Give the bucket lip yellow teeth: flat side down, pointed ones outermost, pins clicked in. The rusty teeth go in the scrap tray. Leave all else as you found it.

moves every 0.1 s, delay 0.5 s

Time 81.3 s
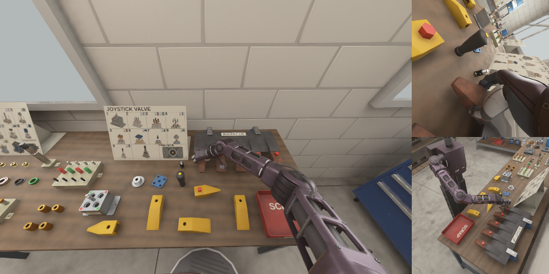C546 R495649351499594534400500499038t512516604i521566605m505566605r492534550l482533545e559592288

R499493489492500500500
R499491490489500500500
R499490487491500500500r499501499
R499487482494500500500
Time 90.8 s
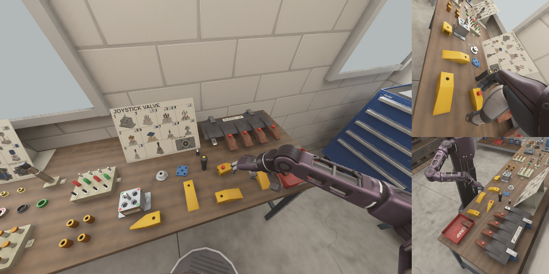C546 R537625318505599511410500543056t513505604i520574605m505573605r491534555l482533550e604574261

B458558457
B460556459
B461555460
B462553462
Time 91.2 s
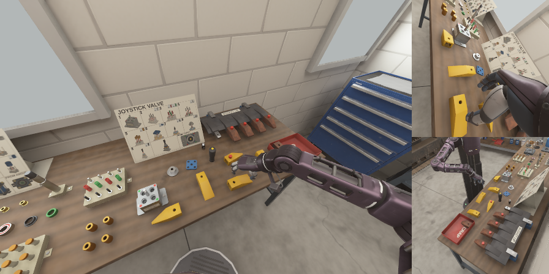C546 R537625318505599511410500543056t513505604i520574605m505573605r491534555l482533550e602574257

B463551463
B465548465
B468545467
B471541470
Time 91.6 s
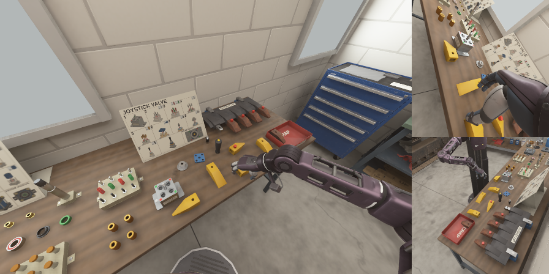C546 R537625318505599511410500543056t513505604i520574605m505573605r491534555l482533550e602574258

B473537473
B475533476
B479528479
B482524482
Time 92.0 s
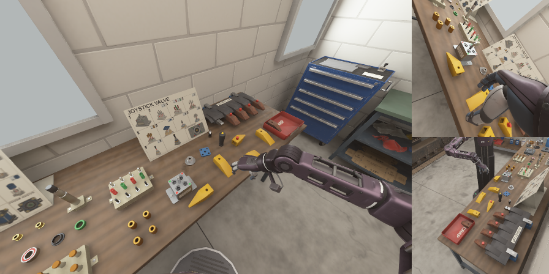C546 R537625318505599511410500543056t513505604i520574605m505573605r491534555l482533550e603574259

B485520485
B489515489
B492510492
B496505496
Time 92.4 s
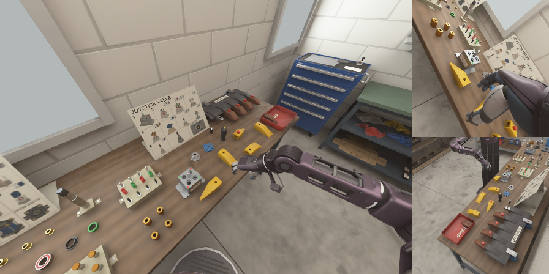C546 R537625318505599511410500543056t513505604i520574605m505573605r491534555l482533550e604574259

hold
hold
hold
hold
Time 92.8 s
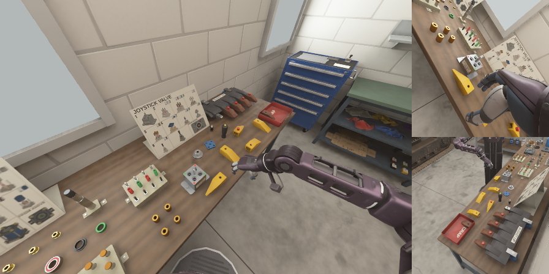C546 R537625318505599511410500543056t513505604i520574605m505573605r491534555l482533550e605574261

hold
hold
hold
hold
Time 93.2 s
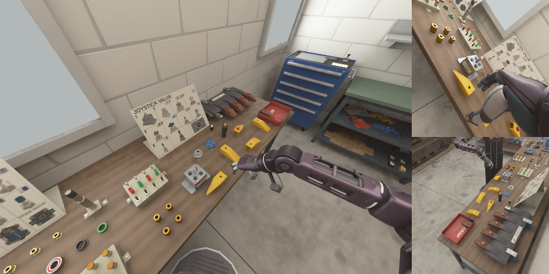C546 R537625318505599511410500543056t513505604i520574605m505573605r491534555l482533550e605574260

R490500504499504501500
R479499508498508501500
R469499512496512502500
R464501515495514503500
